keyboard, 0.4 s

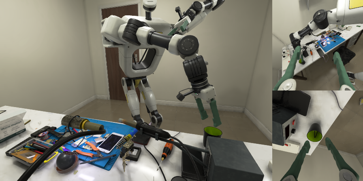R 318 308 534, 37 93 0, -23 9 97, 60. L 229 -77 889, -57 50 -65, -55 36 75, 124. Camera 441, -1 30 96, 100 3 0

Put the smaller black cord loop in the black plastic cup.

R> a15 r27 w16 k6 q13 j2
